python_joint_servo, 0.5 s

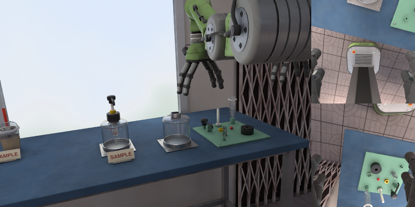R joints 28 -37 95 60 106 163 -11, 382 -362 262, 1 0 -100, 0 100 0, 126, tips 18 -74 147, 18 74 147, -18 74 147, -18 -74 147. L joints -25 -16 91 38 118 150 -126, 451 14 263, 1 0 -100, 0 -100 0, 126, tips 18 74 147, 18 -74 147, -18 -74 147, -18 74 147. Torso joints 835. Base. Camera -218 545 424, 86 -45 -24, -48 -87 -7
right.servo_j([0.481, -0.644, 1.662, 1.039, 1.858, 2.848, -0.194])
right.gripper.move(0.126)
right.move_thumb(0.018, -0.074, 0.147)
right.move_index(0.018, 0.074, 0.147)
right.move_middle(-0.018, 0.074, 0.147)
right.move_ring(-0.018, -0.074, 0.147)
left.servo_j([-0.443, -0.286, 1.596, 0.670, 2.065, 2.616, -2.204])
left.gripper.move(0.126)
left.move_thumb(0.018, 0.074, 0.147)
left.move_index(0.018, -0.074, 0.147)
left.move_middle(-0.018, -0.074, 0.147)
left.move_ring(-0.018, 0.074, 0.147)
torso.move(0.835)
base.move(0.000, 0.000, 0.000)

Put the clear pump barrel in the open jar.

right.servo_j([0.490, -0.656, 1.669, 1.045, 1.861, 2.849, -0.202])
left.servo_j([-0.451, -0.299, 1.609, 0.675, 2.058, 2.621, -2.202])
base.move(0.104, 0.036, -0.165)
